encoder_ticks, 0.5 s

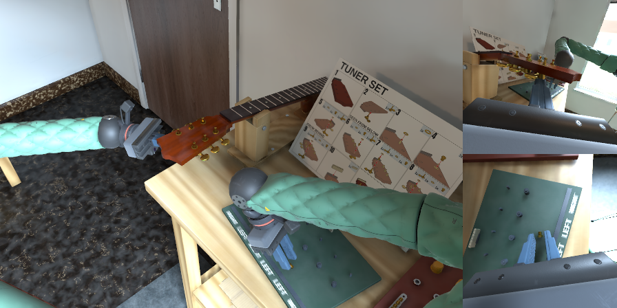R joints 110 35 -116 124 -84 100 0, 590 -165 855, -5 -50 -87, -100 9 1, 20. L joints 78 66 -90 113 15 44 -113, 699 186 973, 6 -98 17, -100 -6 0, 0. Torso joints 516. Base. Camera 73 -295 1719, 62 33 -71, 46 -89 -1
3297,2448,732,3461,1088,3181,2043,20,2939,2804,1025,3329,2218,2546,760,0,516,0,0,2048

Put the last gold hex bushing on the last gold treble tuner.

3289,2453,726,3464,1077,3176,2044,20,2935,2803,1030,3329,2226,2548,756,0,516,0,0,2048
